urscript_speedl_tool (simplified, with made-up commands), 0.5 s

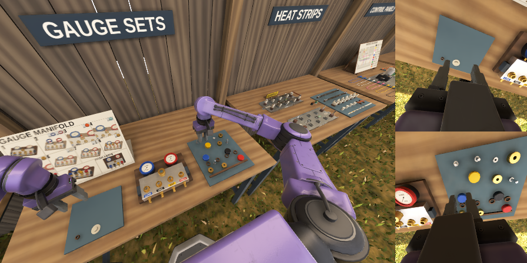R 28 532 462, 0 100 0, 90 0 44, 24. L -430 501 144, 0 100 0, 82 0 57, 50. Base. Camera 644, 0 72 70, 100 0 0

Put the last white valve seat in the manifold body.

right: speedl(in_tool([0.080, 0.168, 0.081, -0.01, -0.01, 0.01]), a=5)
right: rq_move(190)
left: speedl(in_tool([0.000, 0.000, 0.000, 0.00, 0.00, 0.00]), a=5)
left: rq_move(119)
set_base([0.000, 0.000, 0.000])
